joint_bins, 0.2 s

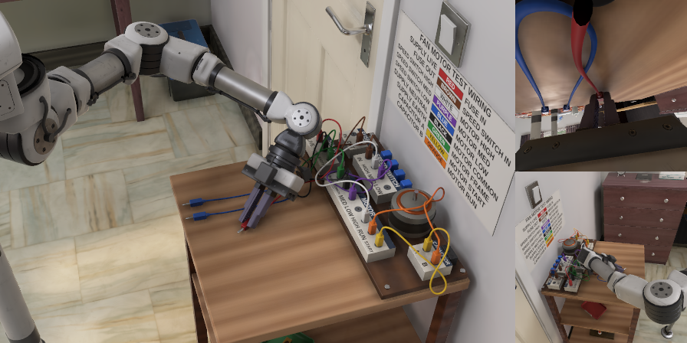R joints -34 84 102 97 49 90 105, 577 -177 835, -74 -21 -64, 27 -96 0, 11. Torso joints 622. Base. Camera 80 -944 1802, 41 61 -68, 83 -56 -1

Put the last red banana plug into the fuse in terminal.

128 129 127 129 127 129 127 1 128 128 128 128
